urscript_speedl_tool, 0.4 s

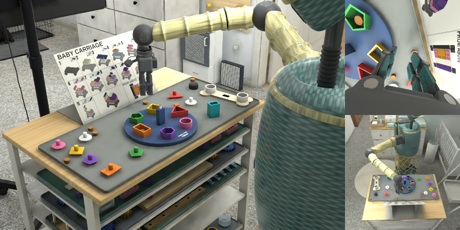R -123 772 1680, 0 100 -1, -13 1 99, 38. Base. Camera 871, -1 47 88, 100 2 0

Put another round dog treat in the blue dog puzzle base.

speedl(in_tool([-0.026, 0.088, 0.063, -0.02, 0.00, 0.43]), a=5)
rq_move(169)
set_base([0.000, 0.000, 0.000])
